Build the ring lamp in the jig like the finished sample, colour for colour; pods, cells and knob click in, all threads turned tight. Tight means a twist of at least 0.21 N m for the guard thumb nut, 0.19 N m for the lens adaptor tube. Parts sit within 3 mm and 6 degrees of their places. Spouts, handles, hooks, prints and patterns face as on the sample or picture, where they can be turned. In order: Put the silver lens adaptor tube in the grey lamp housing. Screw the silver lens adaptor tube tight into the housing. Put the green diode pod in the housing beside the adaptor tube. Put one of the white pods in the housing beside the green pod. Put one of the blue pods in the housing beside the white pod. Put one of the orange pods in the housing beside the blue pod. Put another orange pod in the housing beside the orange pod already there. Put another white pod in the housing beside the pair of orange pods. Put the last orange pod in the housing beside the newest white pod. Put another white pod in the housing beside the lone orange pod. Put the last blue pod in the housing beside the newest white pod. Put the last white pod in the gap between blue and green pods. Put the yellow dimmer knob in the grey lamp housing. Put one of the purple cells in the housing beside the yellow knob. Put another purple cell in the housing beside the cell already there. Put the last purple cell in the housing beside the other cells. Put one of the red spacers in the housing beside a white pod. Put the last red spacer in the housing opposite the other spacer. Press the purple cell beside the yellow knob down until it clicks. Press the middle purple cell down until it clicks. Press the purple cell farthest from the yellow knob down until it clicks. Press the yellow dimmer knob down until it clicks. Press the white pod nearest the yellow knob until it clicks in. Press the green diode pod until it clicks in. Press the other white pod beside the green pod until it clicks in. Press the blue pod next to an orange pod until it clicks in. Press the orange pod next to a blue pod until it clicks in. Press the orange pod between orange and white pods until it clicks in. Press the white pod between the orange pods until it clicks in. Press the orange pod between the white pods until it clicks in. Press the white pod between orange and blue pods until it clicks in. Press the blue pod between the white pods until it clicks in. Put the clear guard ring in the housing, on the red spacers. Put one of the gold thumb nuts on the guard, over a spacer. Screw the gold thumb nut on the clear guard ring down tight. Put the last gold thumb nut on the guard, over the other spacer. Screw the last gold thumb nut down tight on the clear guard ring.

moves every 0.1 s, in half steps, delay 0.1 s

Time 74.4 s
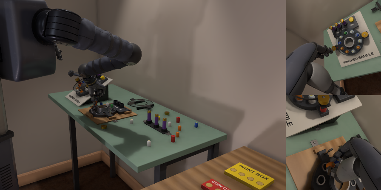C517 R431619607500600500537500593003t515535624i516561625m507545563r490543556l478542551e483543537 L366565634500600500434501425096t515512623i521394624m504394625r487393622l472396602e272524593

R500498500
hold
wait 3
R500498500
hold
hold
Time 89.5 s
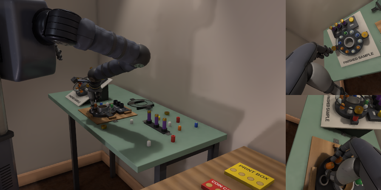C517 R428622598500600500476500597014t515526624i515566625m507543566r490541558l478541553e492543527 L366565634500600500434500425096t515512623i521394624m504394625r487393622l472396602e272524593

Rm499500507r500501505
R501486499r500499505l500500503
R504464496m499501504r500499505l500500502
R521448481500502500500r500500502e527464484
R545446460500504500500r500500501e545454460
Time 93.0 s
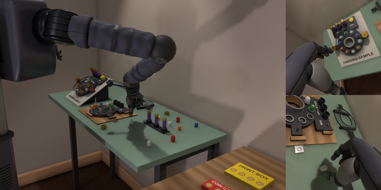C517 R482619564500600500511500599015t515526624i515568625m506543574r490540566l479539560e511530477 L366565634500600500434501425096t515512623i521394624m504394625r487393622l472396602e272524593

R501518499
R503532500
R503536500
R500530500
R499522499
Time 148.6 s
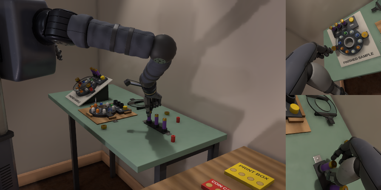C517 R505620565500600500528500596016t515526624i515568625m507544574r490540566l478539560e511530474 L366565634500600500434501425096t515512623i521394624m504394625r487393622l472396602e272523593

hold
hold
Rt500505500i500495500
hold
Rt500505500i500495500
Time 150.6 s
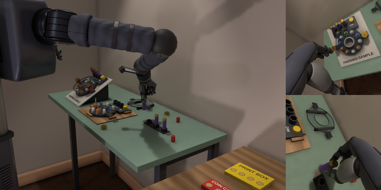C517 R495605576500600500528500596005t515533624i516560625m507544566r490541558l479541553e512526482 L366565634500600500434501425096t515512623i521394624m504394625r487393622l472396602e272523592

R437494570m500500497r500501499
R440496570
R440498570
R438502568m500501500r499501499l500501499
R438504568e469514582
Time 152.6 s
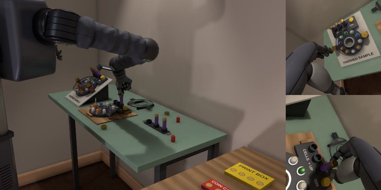C517 R467610609501600501528499596005t515533624i516560625m507545563r490542556l478542551e500536519 L366565634500600500434500425096t515512623i521394624m504394625r487393622l472396602e272523592

R500514500
R500514500
hold
hold
hold
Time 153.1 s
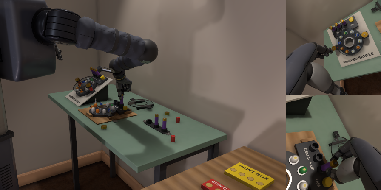C517 R467612609501600501528499596005t515533624i516560625m507545563r490542556l478542551e499537520 L366565634500600500434501425096t515512623i521394624m504394625r487393622l472396602e272523592

Rt501511497i502489497r500501500
Rt500504499i500496499
Rt500499500i500501500r500499500
Rt500498500i500502500r500499500
Rt500497500i500503500
Rt500496500i499504500
Rt500494500i499506500m500498503r500499502l500498504
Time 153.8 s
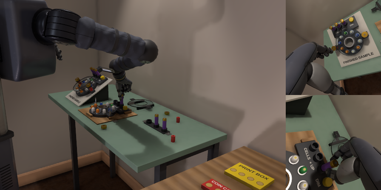C517 R467613609501600501528499596010t515530624i515564626m507545563r490542556l478542551e499538520 L366565634500600500434500425096t515512623i521394624m504394625r487393622l472396602e272523592

Rt500496500i500504500m500499504r500499506l500499503
Rm499500506r500499505l501498506
Rm499500504l501499502
R500496500m500498505r500500502l500500502
R500474500m500498504r500500502l500500502
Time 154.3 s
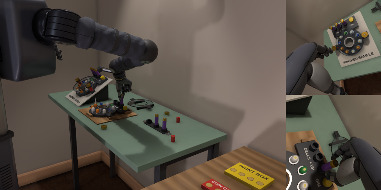C517 R467613609501600501528499596016t515525624i515569626m506544569r490540562l478540556e499537520 L366565634500600500434501425096t515512623i521394624m504394625r487393622l472396602e272523593

R504448496r500500502e514466494
R518436479m500500502r500500502e525456477
R534440457m500501502r500500502l500500502
R552460436r500500502
R562482423499500501500l501500501
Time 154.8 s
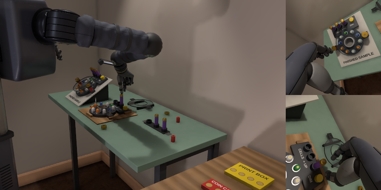C517 R472600603501600501528499596015t515525624i515569626m506543573r490540565l478540559e506529510 L366565634500600500434500425096t515512623i521394624m504394625r487393622l472396602e272523592

R567498417r500500501l501499501
R567504417e526480408
R566506419
R566506419
R566510416
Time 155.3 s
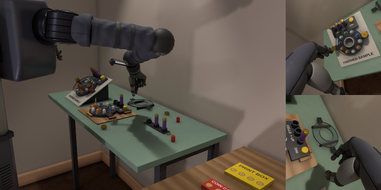C517 R489599581500600501528499596015t515525624i515569626m506543574r490540566l479539560e512524484 L366565634500600500434500425096t515512623i521394624m504394625r487393622l472396602e272523592

R566514416
R566516419
R564518420
R564522420
R560528425
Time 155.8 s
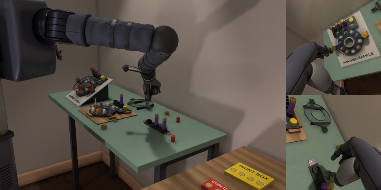C517 R507603559500600501528499596015t515525624i515569626m506543574r490540566l479539560e510521461 L366565634500600500434500425096t515512623i521394624m504394625r487393622l472396602e272523592

R543536447
R524538473
R510524490
R501508499
hold
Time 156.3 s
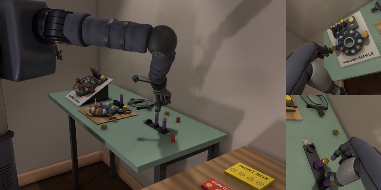C517 R515611549500600500528500596016t515525624i515569626m506543574r490540566l479539560e509521456 L366565634500600500434500425096t515512623i521394624m504394625r487393622l472396602e272523592

hold
hold
hold
R496510513
R492518523e507508532
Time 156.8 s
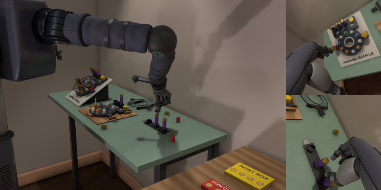C517 R514611549500600500528500596016t515525624i515569626m506543574r490540566l479539560e509522458 L366565634500600500434501425096t515512623i521394624m504394625r487393622l472396602e272523593

R492524520
R496528513
R499532504
R500530500
R501518499
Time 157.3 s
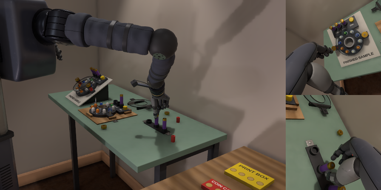C517 R513618553500600500528500596015t515525624i515569626m506543574r490540566l479539560e510525464 L366565634500600500434500425096t515512623i521394624m504394625r487393622l472396602e272524593

hold
hold
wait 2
Rt500504500i500494499
Rt500505500
Ri500494500
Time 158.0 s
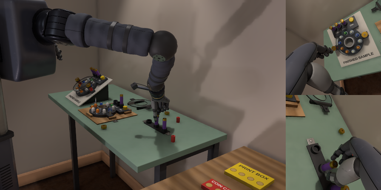C517 R513620553500600500528500596012t515527624i515566625m506543574r490540566l479539560e510526464 L366565634500600500434501425096t515512623i521394624m504394625r487393622l472396602e272523593

Rt500504500i500496500
Rt500504500i500496500
Rt500504500i500495500
Rt500502499i500496499
Rt501508498i502491497m500500498r500500498l500501498
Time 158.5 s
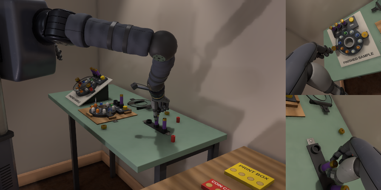C517 R513620553500600500528500596006t515531625i515561626m506543574r490540566l479539560e510526464 L366565634500600500434501425096t515512623i521394624m504394625r487393622l472396602e272523593

Rt501513496i502487495m500500497r500500497l501500497
Rt501514495i502487495m500500497l501500497
R500496500t501516495i502487495m500500497r500500497l501500497
R500474500m500500497r500500497
R497448503t501514496m500500497l500500498
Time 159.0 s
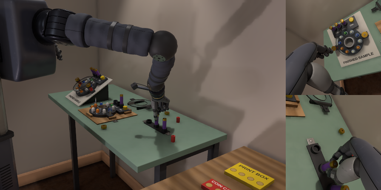C517 R513619553500600500528500596004t515532624i516559625m506543570r490540562l479539556e510525463 L366565634500600500434500425096t515512623i521394624m504394625r487393622l472396602e272524593

R489428514m500500497r500500497l500500498
R476420527
R462424544499500501500m500500497r500501497l500501498
R451436558e509490542
R444444568t502515496m500500497r500501498l500501498e510492558
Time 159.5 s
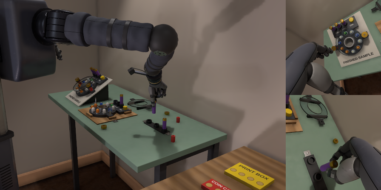C517 R507600560500600500528500596005t515532624i516559625m507544566r490540558l479540553e511520465 L366565634500600500434501425096t515512623i521394624m504394625r487393622l472396602e272524593

R443448570e509492565
R443452570e506494571
R443456570m500501499r499501499l500501499e502496578
R440460573e498496585
R438464574e495492585
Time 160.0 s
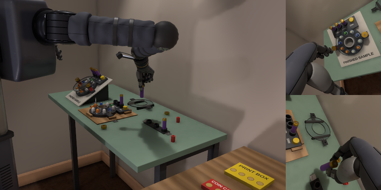C517 R492587579500600500528500596005t515532624i516560625m507544563r490541557l478541551e513519484 L366565634500600500434501425096t515512623i521394624m504394625r487393622l472396602e272523593

R438468574m500501499r500502499e488496589
R438472577e482494592
R437480575e477494592
R435488577
R435502577
